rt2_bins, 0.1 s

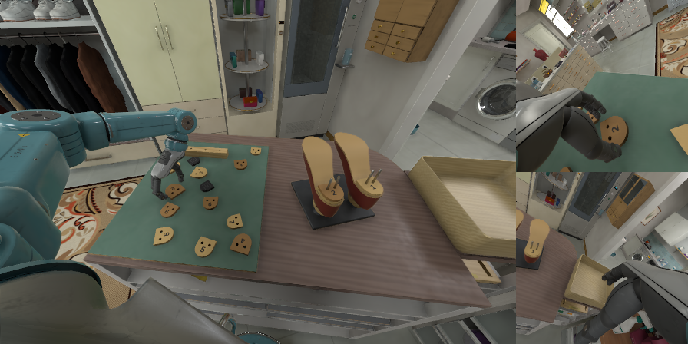R 420 -379 403, 0 0 -100, 100 0 0, 96, tips 15 -12 123, 21 106 124, 4 106 125. L 372 477 38, 0 0 -100, 100 -1 0, 62, tips 15 -9 125, 24 -86 125, 7 -86 125. Base. Head 27 45. Camera 132 36 512, 64 32 -70, 45 -89 0

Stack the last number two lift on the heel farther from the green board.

0 128 128 128 128 128 128 0 128 128 128 128 128 128 128 128 128 128 128 124 128 128 128 85 128 128 128 128 128 128 128 128 128 128 128 128 128 128
